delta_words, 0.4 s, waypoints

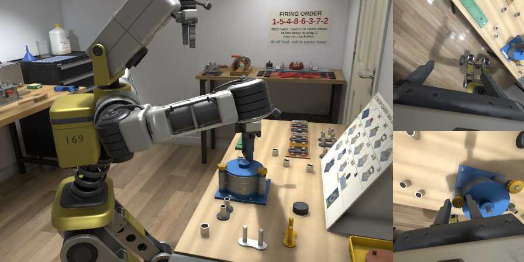R 150 446 992, 1 100 0, 16 0 -99, 36. L -33 137 1342, 0 100 0, 24 0 -97, 110. Base. Camera 1366, -1 35 94, 100 3 0

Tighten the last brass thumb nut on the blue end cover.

R right 0 ccw 54 L near 1 B499500500
